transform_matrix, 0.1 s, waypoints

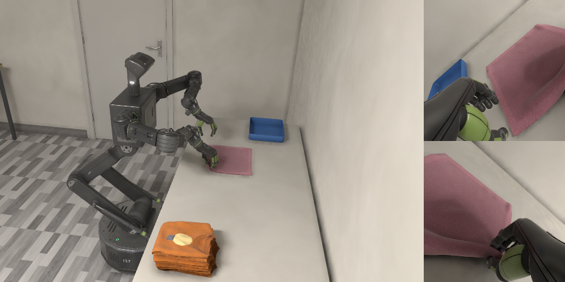R 458 -105 803, 7 0 -100, 100 0 7, 4, tips 15 40 122, 20 59 125, 4 60 125, -12 55 122, -27 57 110. L 402 130 864, 7 -1 -100, -100 0 -7, 43, tips 15 -18 124, 21 -76 125, 4 -76 125, -12 -76 122, -28 -78 109. Base. Camera 655 -1739 1827, -10 88 -47, 99 14 4
right matrix: -0.005 0.997 0.074 0.458 1.000 0.005 0.000 -0.105 0.000 0.074 -0.997 0.803; gripper: 0.004; thumb: 0.015 0.040 0.122; index: 0.020 0.059 0.125; middle: 0.004 0.060 0.125; ring: -0.012 0.055 0.122; little: -0.027 0.057 0.110
left matrix: -0.001 -0.997 0.073 0.402 -1.000 0.000 -0.007 0.130 0.007 -0.073 -0.997 0.864; gripper: 0.043; thumb: 0.015 -0.018 0.124; index: 0.021 -0.076 0.125; middle: 0.004 -0.076 0.125; ring: -0.012 -0.076 0.122; little: -0.028 -0.078 0.109
base: 0.000 0.000 0.000

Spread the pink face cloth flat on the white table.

right matrix: -0.013 0.997 0.075 0.460 1.000 0.013 -0.001 -0.105 -0.002 0.075 -0.997 0.818; gripper: 0.000; thumb: 0.017 0.052 0.118; index: 0.020 0.051 0.123; middle: 0.004 0.056 0.124; ring: -0.012 0.054 0.122
left matrix: -0.001 -0.997 0.073 0.402 -1.000 0.000 -0.007 0.130 0.007 -0.073 -0.997 0.865; index: 0.021 -0.075 0.125; ring: -0.012 -0.077 0.122
base: 0.000 0.001 0.000
